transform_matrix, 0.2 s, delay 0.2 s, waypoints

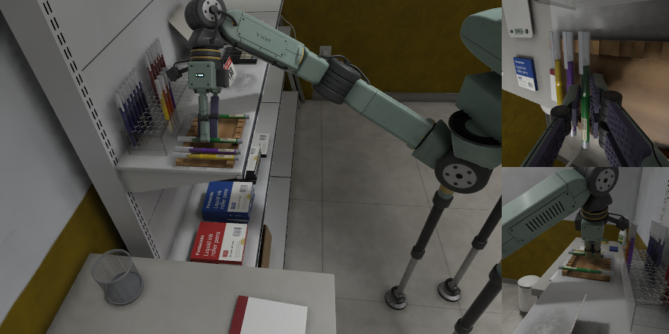R 810 -99 267, 16 50 -85, -26 -81 -53, 11. Base. Camera 786 532 728, -8 -73 -68, -98 17 -7
matrix: 0.951 -0.264 0.161 0.810 -0.309 -0.807 0.503 -0.099 -0.003 -0.528 -0.849 0.267; gripper: 0.011
base: 0.000 0.000 0.000

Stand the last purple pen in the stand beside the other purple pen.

matrix: 0.951 -0.263 0.162 0.805 -0.309 -0.807 0.503 -0.114 -0.002 -0.529 -0.849 0.261; gripper: 0.008
